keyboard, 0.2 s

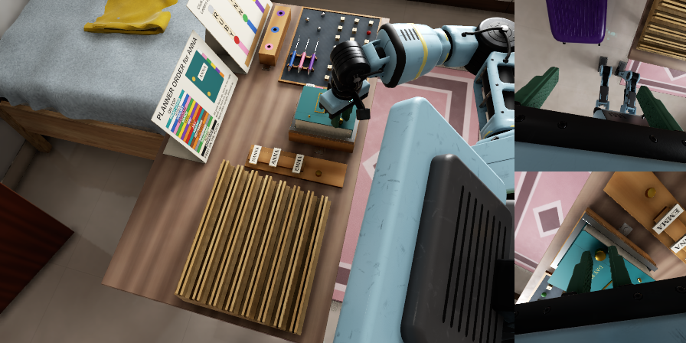R 132 921 592, -1 100 -1, -83 -1 -56, 23. L -34 648 -67, 0 100 0, 28 0 96, 110. Base. Camera 1036, -8 89 44, 100 9 0

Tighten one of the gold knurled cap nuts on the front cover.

R> x23
